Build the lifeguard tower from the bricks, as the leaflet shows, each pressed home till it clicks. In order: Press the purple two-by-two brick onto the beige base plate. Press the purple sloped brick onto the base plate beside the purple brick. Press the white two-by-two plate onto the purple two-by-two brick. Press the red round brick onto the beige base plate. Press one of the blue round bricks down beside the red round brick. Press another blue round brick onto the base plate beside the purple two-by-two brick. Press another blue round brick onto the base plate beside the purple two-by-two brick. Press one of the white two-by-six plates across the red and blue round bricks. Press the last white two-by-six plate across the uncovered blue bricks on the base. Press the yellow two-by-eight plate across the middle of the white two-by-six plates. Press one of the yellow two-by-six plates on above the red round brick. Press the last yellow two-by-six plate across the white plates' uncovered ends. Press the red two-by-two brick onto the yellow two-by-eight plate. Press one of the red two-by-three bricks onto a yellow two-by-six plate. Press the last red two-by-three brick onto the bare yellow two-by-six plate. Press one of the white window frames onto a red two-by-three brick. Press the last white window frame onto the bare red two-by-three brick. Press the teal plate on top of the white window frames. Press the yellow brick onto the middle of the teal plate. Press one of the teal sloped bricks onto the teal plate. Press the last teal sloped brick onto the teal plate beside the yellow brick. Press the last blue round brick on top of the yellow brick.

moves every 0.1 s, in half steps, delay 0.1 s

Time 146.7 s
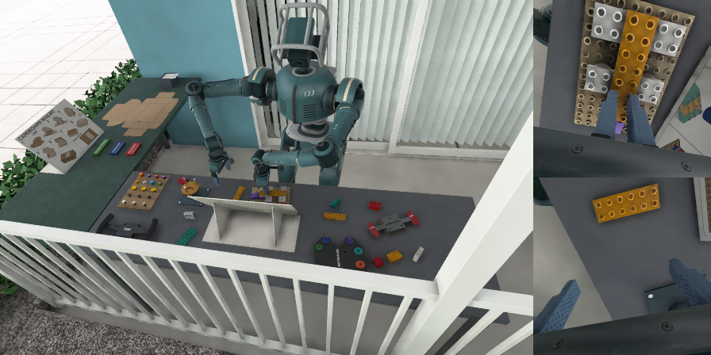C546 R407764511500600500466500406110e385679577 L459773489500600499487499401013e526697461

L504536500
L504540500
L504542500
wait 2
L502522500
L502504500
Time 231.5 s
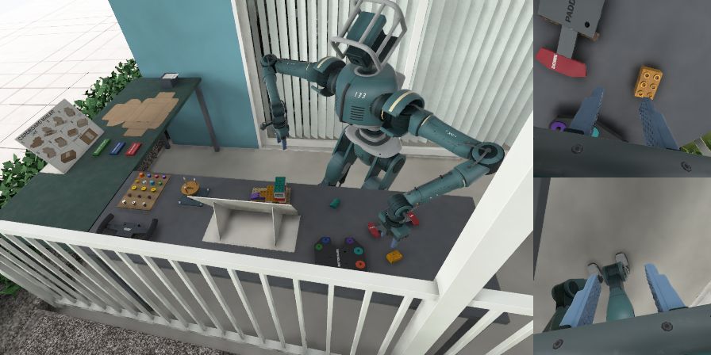C546 R482758554500600500461500592056e478679626 L579766403500600500539500408046e646684423

L530524461
L513524482
L502514494
hold
hold
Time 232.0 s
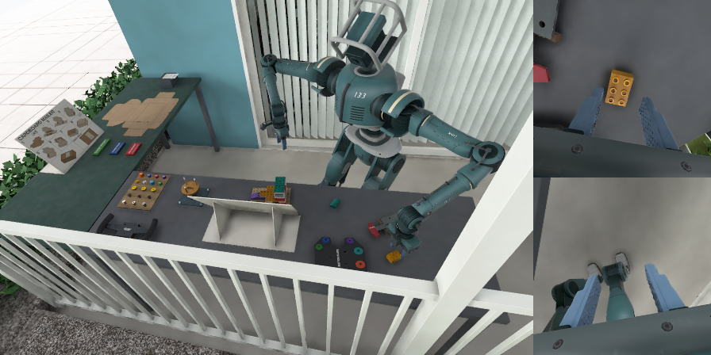C546 R482758554500600500461500592056e478679626 L585771396500600500539500408046e647684424

hold
L496510502500502502500
L494524502
L494540502
L494548502500500500490
L496542502
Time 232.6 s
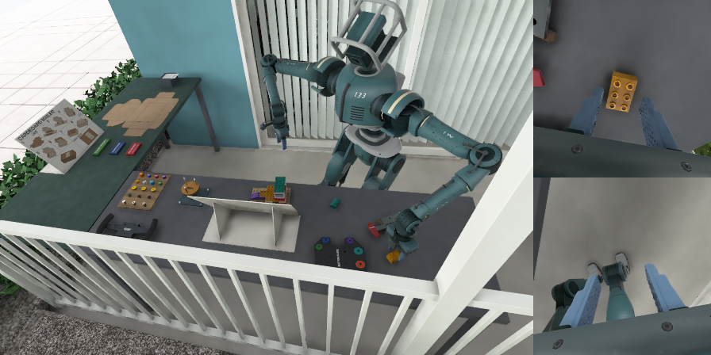C546 R482758554500600500461500592056e477679626 L583777397500600500538501408046e645684422

L498528502
L500514500
hold
hold
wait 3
L500500500498500500464
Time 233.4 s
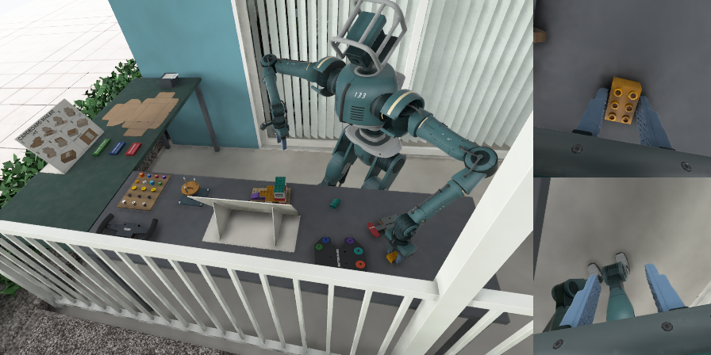C546 R482758554500600500461500592056e477679626 L583783397500600500538501408036e642685420

L500498500
L500490500
L498478500
L492460506500504500500
L483448515500506500500
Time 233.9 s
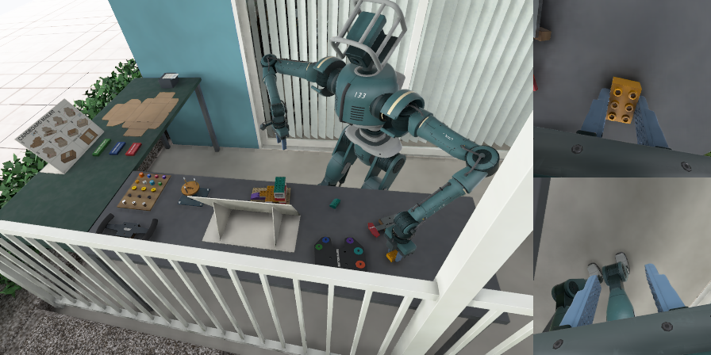C546 R482758554500600500461500592056e477679626 L583779397500600499538500407030e643685421

L461444532500508500500
L440448550502510498500
L425462563502512498500
L417474569500512500500
Re502500500 L417482569500510500500e433498469
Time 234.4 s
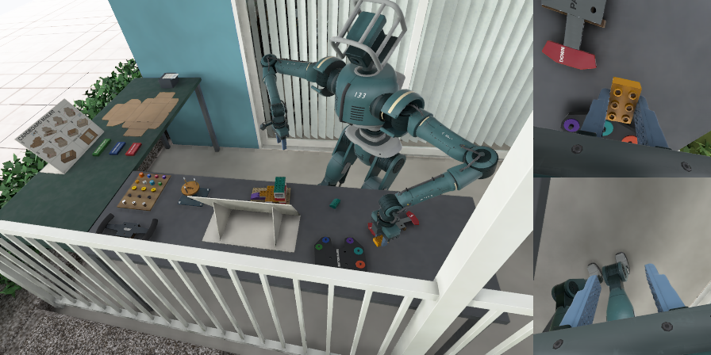C546 R482758554500600500461500592056e477679626 L569767409500600500529500404030e640685420

L415484571502510500500e423494469
L415484571502512500500e417494471
L417486573500512500500e409498476
L415484569500510500500e403498482
L415484571502510500500e402492486
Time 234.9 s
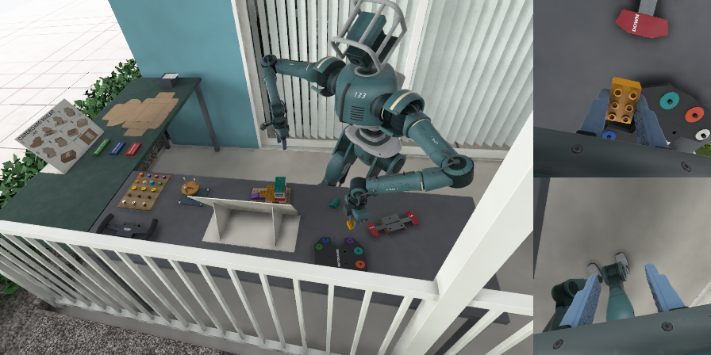C546 R482758554500600500461500592056e478680626 L547762427500600499520499402030e620684412

L417484571502512500500
L417484569500512502500
L417484569500510502500
L417484571500510500500
L415482571502512500500
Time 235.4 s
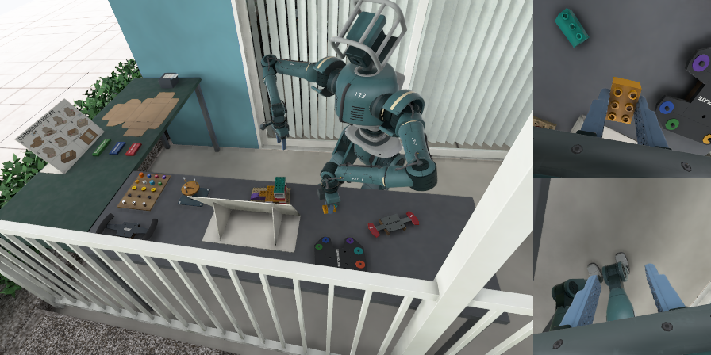C546 R482758554500600500461500592056e478680626 L525758446500600499510499401030e592683412

L417484569502512500500e403496530
L415484571500512502500e400494540
L415484571500512502500e406494546
L415482571500510502500e410498552
L415482569500510500500e418498557
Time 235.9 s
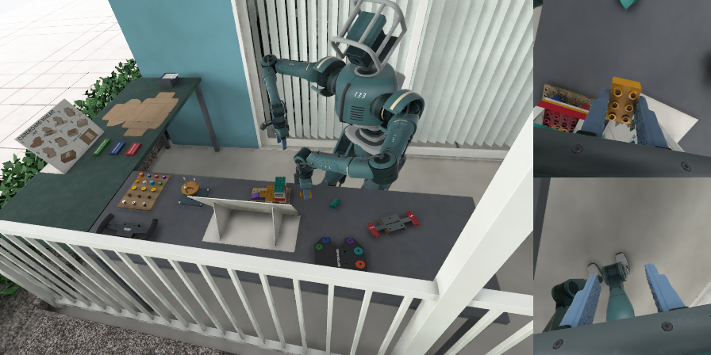C546 R482758554500600500461500592056e478680626 L500753466500600499499499400030e561682424

L417484569500512500500e421498563
L417486569502512502500e425502567
L423492565500510502500e433504569
L434504555500508500500e443508568
L454514538500506500500
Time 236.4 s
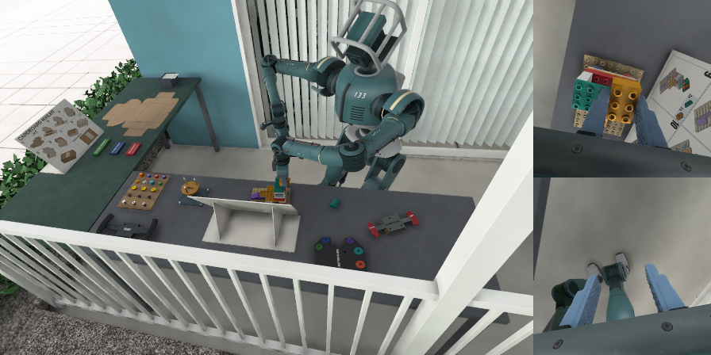C546 R482758554500600500461500592056e478680626 L480751484501600500489500401030e542683443

L479520517500504502500
L494514504
hold
hold
hold
L500506500
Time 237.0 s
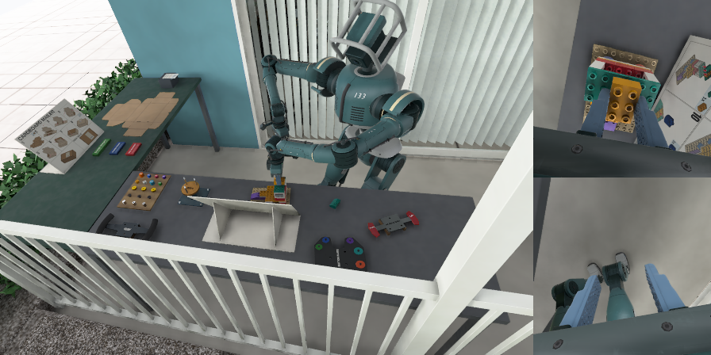C546 R482758554500600500461500592056e478680626 L477753486500600500487500401030e540685446

L498508502498502502500
L498510502
L500510502
L500510500
L500508500
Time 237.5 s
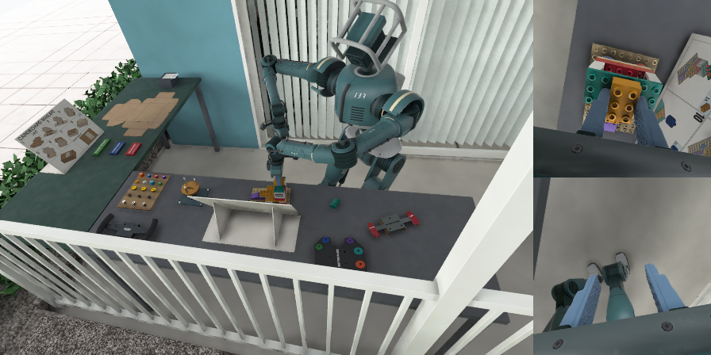C546 R482758554500600500461500592056e478680626 L477755487499600499486498401030e539686446

L500510500
L502516500
L502522500
L502528500
L502528500
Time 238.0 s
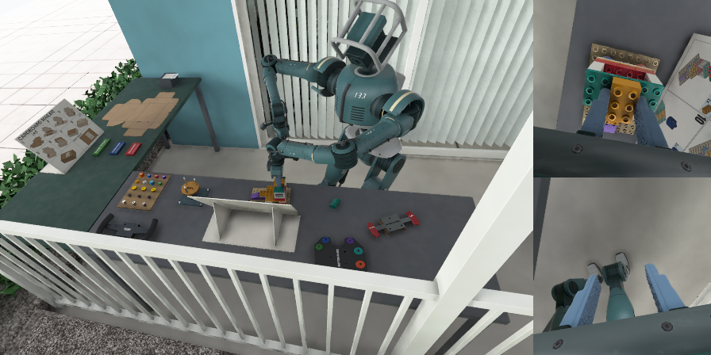C546 R482758554500600500461500592056e478680626 L477757487498600498487498401030e539687446

L504534500
L504536500
L504538500
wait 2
L502520500
L500506500
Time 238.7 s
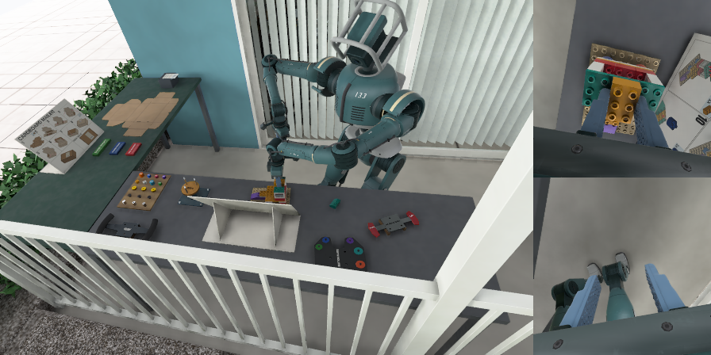C546 R483758554499600500461500592056e478680626 L477757487498600499487498401030e539687446

L500502500
L500502500500500498510
L500502500500500498509
hold
hold
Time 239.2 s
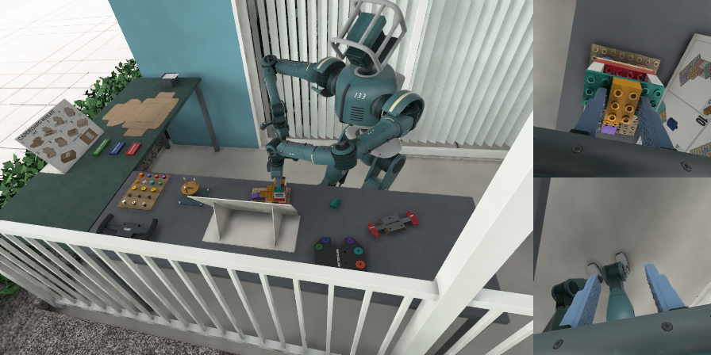C546 R482758554500600500461500592056e478680626 L477757487499600499487499401040e539687446

L502498500
L500486500
L500474498
L504466498502502500500
L512466498502504500500e509478486
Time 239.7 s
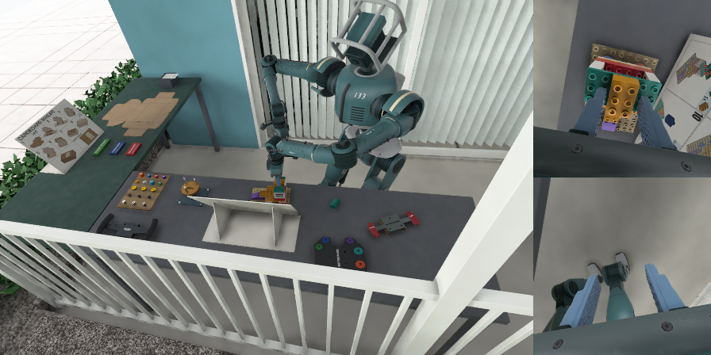C546 R482758554500600500461500592056e478680626 L477753486499600499486498401039e539686446

L534478491500510500500e519480471
L561496484500516498523e536488451
L585516477500520498500e550496442
L597528474500524500500
L601536474500524500500
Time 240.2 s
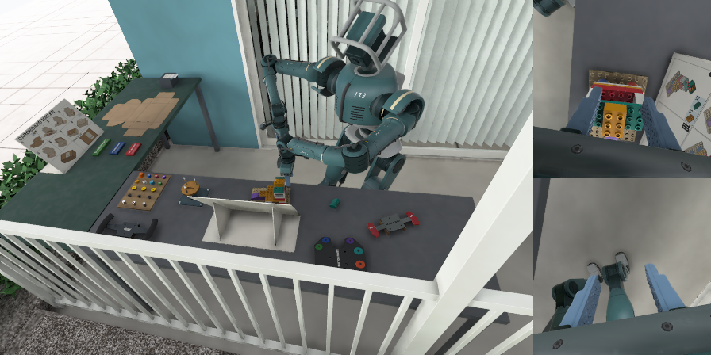C546 R482758554500600500461500592056e478680626 L491752483499600499474499404054e547682437

L601536474502524498500
L605538474500526498500
L603538474500526498500
L603538474500526498500e572510459
L601538474500524500500e574504463
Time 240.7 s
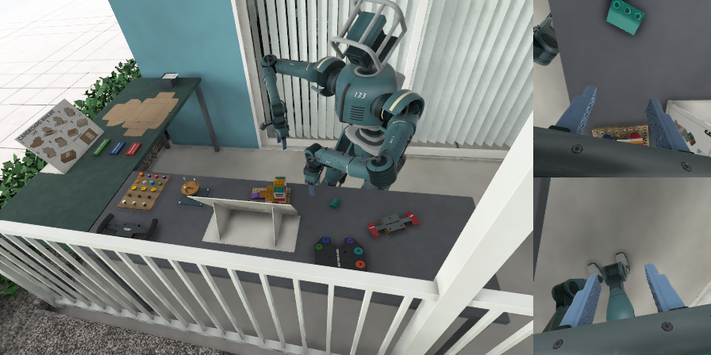C546 R482758554500600500461500592056e478680626 L521762475500600500450500414062e569686420

L593542476500522500500
L579544479500520500500
L551542486500516498500
L524532493498510498500
L508518496
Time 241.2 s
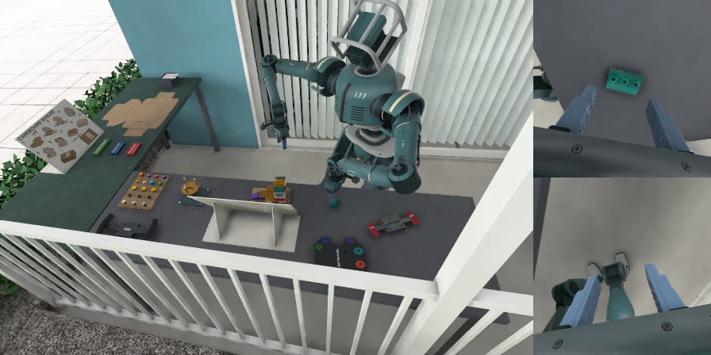C546 R482758554500600500461500592056e478680626 L538772470500600500437500422062e581689415

L502506500500502500500
hold
hold
L498508498
L498518498
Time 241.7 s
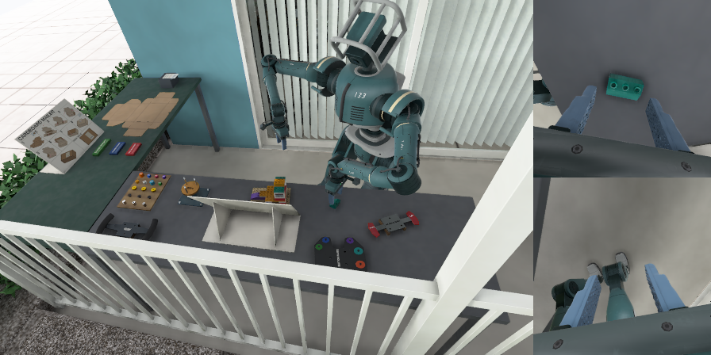C546 R482758554500600500461500592056e478680626 L539774470500600500436500423062e581690415

L498532498
L498538498500498500489
L500532498
L500522500
hold
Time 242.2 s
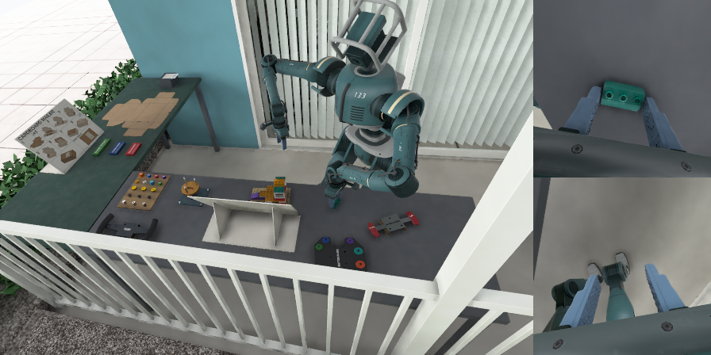C546 R482758554500600500461500592056e478680626 L538782470500600500436500423051e580694416

L500504500
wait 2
L500500500500500500460
L498498500500502500460
L498490500500500500460
L500482500500498500490
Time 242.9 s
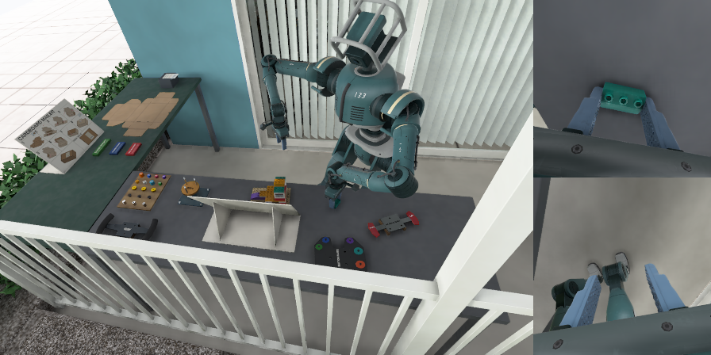C546 R482758554500600500461500592056e478680626 L538782470500600500436500423047e580695416

L500476500500490500490
L498472500500482500490
L494464502500472500500
L490458502500466500500
L484456503500464500500e494480500
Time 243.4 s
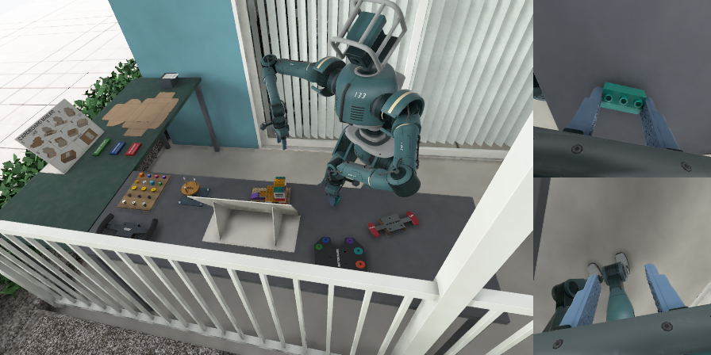C546 R482758554500600500461500592056e478680626 L538776470500600500446500416046e582692415

L478460503500464498500e484478503
L472462503500464500500
L470464505500464500500
L466466505500464500500
L464470505500464500500
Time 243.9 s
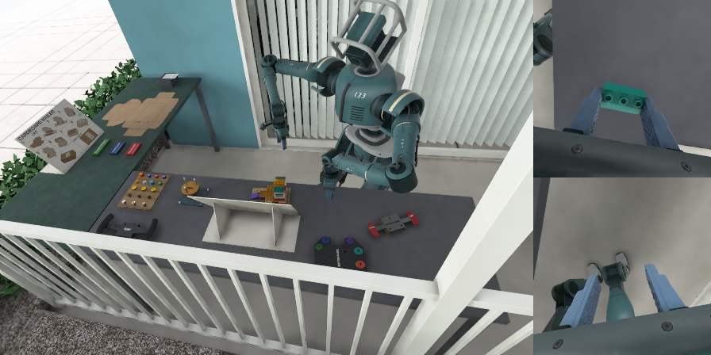C546 R482758554500600500461500592056e478680626 L532765471500600500477500403046e579688415

L460472504500462500500
L460476506500464500500
L458478506500464500500
L458480506500464500500
L458482506500464500500
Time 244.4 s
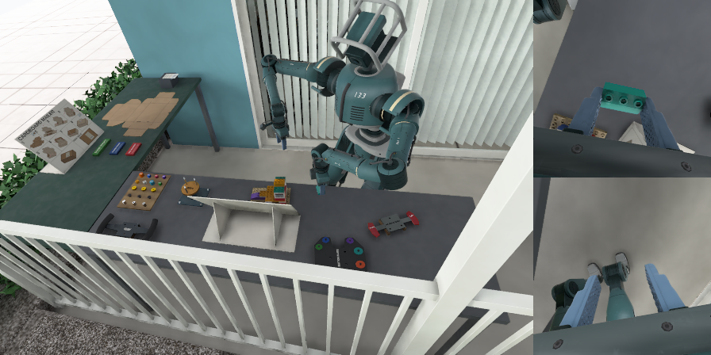C546 R482758554500600500461500592056e478680626 L521758472500600500511500401046e572686418

L456484506500464500500
L454484504500462500500
L454486506500464500500e469488517
L454488506500464500500
L454488506500464500500
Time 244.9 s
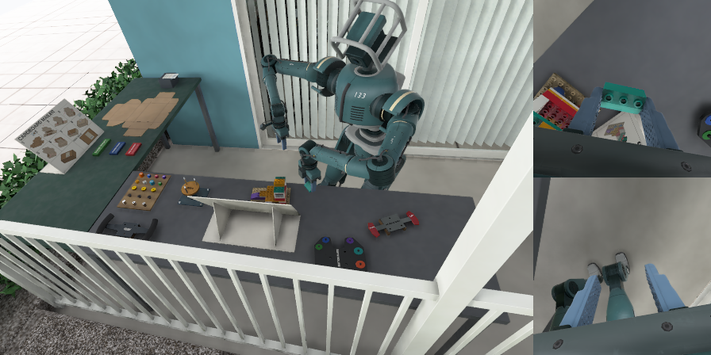C546 R482758554500600500461500592056e478680626 L509753474500600500543500410046e563684423

L456486506502464500500
L456486506500464500500
L456488506500464500500
L454488506500464500500
L454488506500462500500
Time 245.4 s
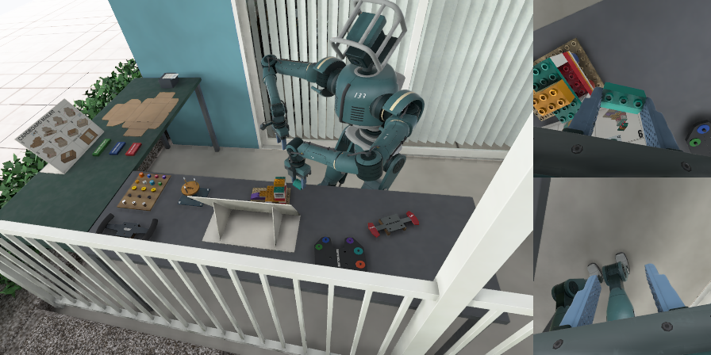C546 R482758554500600500461500592056e478680626 L497750475500600500571500429046e555684428

L456486506500464500500
L456488506500464502500
L454488506500464502500
L454492506500464500500
L454494506500464500500
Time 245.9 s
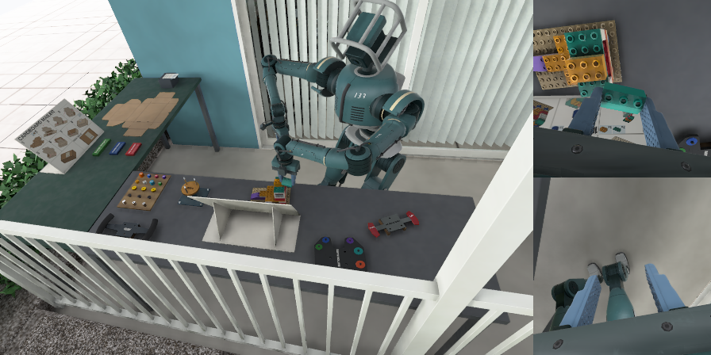C546 R482758554500600500461500592056e478680626 L485747477500600500590500457046e548683435

L460504504500466500500e473496531
L468512503500472500500e481500525
L480514501500480500500
L492514502500486500500
hold
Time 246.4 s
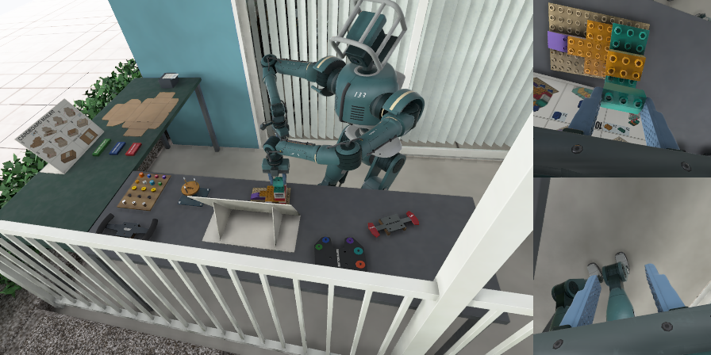C546 R482758554500600500461500592056e478679626 L476748478500600500599500484046e542684443

L500502500
hold
hold
L500508500498500500500
L500516502
L500526502498498500500
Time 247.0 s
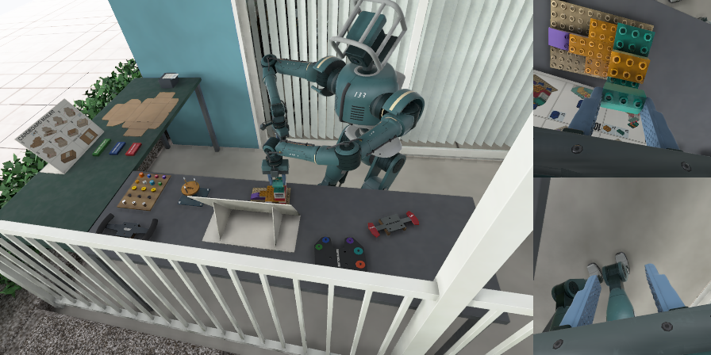C546 R482758554500600500461500592056e478679626 L475749478500600500599500487046e542685443

L500530500498498498500
L500524500
L500516502498500500500
L500510502
L500508502
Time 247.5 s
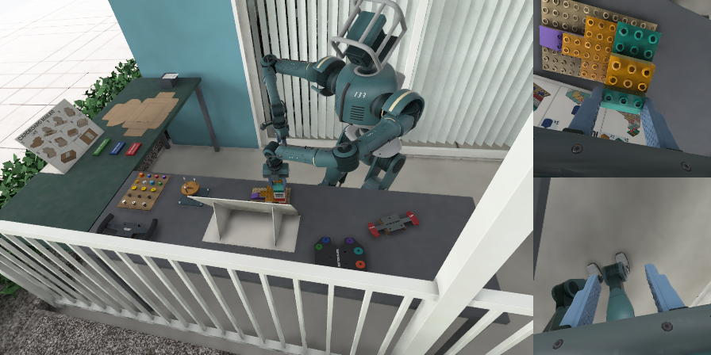C546 R482758554500600500461500592056e478679626 L475755479501600498599499488046e541688444

L500510500
L502516498
L502522498
L502528500
L504530500
